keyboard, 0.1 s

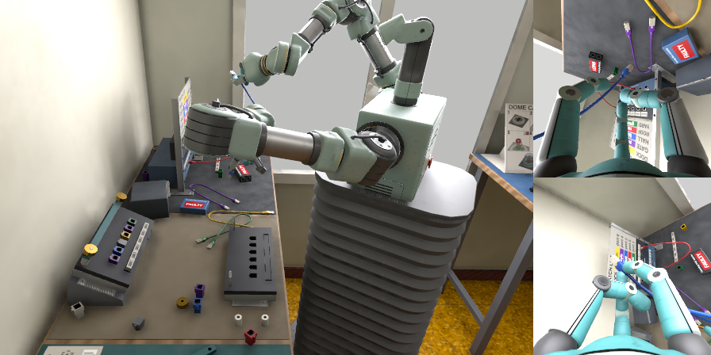R -76 282 1170, -59 39 71, 25 92 -29, 15, tips 0 27 100, 8 5 147, -9 5 147. L -66 522 1049, -25 78 57, -43 44 -79, 25, tips 0 5 135, 25 -14 147, -24 -14 147. Base. Camera 697, 2 48 88, 100 -5 0

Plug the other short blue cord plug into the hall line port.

R> z3 L> a1 f3 w1 z2 thumb 0 -7 -5
